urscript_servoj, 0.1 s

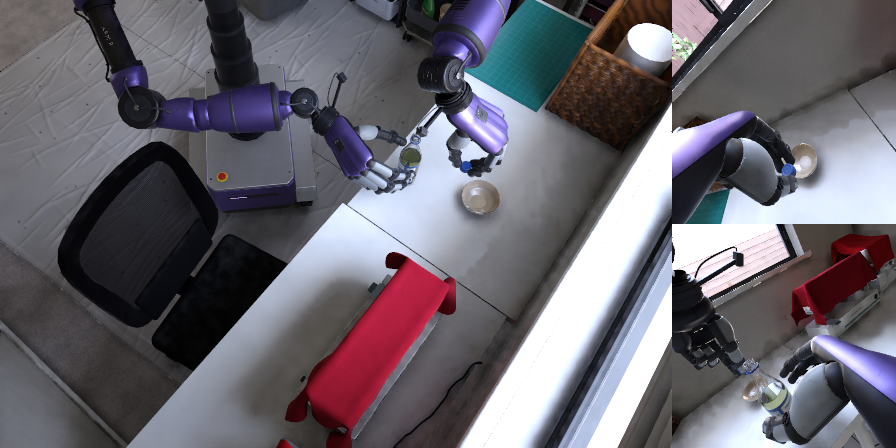R joints 59 -10 -87 81 -5 -46 139, 635 518 860, 1 90 -43, 100 -1 0, 95, tips 27 21 218, 37 141 219, 7 142 220, -22 143 213, -48 146 191. L joints 120 68 -124 110 61 -89 107, 708 683 915, -5 0 -100, -43 -90 2, 19, tips 26 -57 217, 42 -103 220, 10 -101 219, -18 -76 98, -39 -73 89. Torso joints 406. Camera 1447 189 2155, -43 7 -90, 12 99 2
servoj([1.0298, -0.1830, -1.5240, 1.4169, -0.0790, -0.7956, 2.4221]) # right
rq_move(111) # right
set_thumb([0.027, 0.021, 0.218]) # right
set_index([0.037, 0.141, 0.219]) # right
set_middle([0.007, 0.142, 0.220]) # right
set_ring([-0.022, 0.143, 0.213]) # right
set_little([-0.048, 0.146, 0.191]) # right
servoj([2.1026, 1.1849, -2.1685, 1.9185, 1.0677, -1.5577, 1.8596]) # left
rq_move(226) # left
set_thumb([0.026, -0.057, 0.217]) # left
set_index([0.042, -0.103, 0.220]) # left
set_middle([0.010, -0.101, 0.219]) # left
set_ring([-0.018, -0.076, 0.098]) # left
set_little([-0.039, -0.073, 0.089]) # left
set_torso([0.406])

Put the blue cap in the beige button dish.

servoj([1.0519, -0.1100, -1.5178, 1.5192, -0.0415, -0.8162, 2.4062]) # right
set_index([0.037, 0.142, 0.219]) # right
set_middle([0.007, 0.143, 0.220]) # right
servoj([2.0651, 1.2810, -2.1895, 1.9131, 0.9349, -1.3440, 1.6827]) # left
rq_move(248) # left
set_thumb([0.031, -0.085, 0.208]) # left
set_index([0.038, -0.085, 0.213]) # left
set_middle([0.011, -0.091, 0.215]) # left
set_ring([-0.017, -0.076, 0.097]) # left
set_little([-0.038, -0.072, 0.090]) # left
